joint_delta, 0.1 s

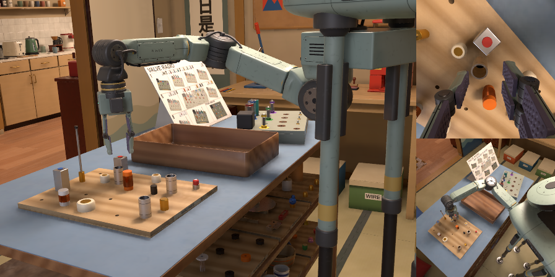R joints -9 110 -90 87 -70 92 118, 547 449 114, 0 -1 -100, -38 -93 1, 41. Torso joints 619. Base. Camera -557 1004 439, 77 -59 -25, -62 -78 -4

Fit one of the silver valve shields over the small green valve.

R485489487496487484507500 B500500500
